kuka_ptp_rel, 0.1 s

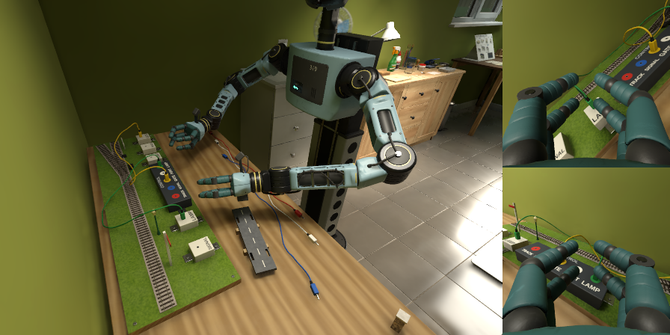R joints 38 48 -65 102 127 21 11, 612 -106 140, 88 48 -4, 48 -86 16, 18, tips 19 -17 131, 19 17 131, -19 17 131, -19 -17 131. L joints 33 57 -58 101 127 15 -9, 620 193 133, 90 -42 -11, -41 -74 -54, 18, tips 19 17 131, 19 -17 131, -19 -17 131, -19 17 131. Torso joints 680. Base. Camera 818 783 605, -43 -72 -55, -87 50 3

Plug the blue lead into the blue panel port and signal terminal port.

R: PTP_REL {A1 -3.10, A2 0.39, A3 5.04, A4 0.56, A5 -2.81, A6 -6.26, A7 2.12}
L: PTP_REL {A1 1.16, A2 2.67, A3 0.48, A4 0.22, A5 -1.42, A6 -5.58, A7 -1.63}
L: GRIP(18.0)
